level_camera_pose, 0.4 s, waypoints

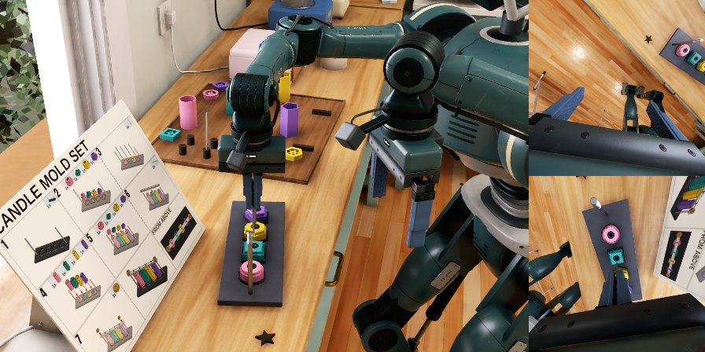R -18 651 1001, 1 100 4, -100 0 4, 3. L 175 502 747, 0 100 0, -25 0 97, 110. Base. Camera 786, 0 51 86, 100 0 0
R495663500501600504400500504003 L544626437500600500475500597110 B500500500

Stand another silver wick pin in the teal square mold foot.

R496666499501600503400500504000 L544625437
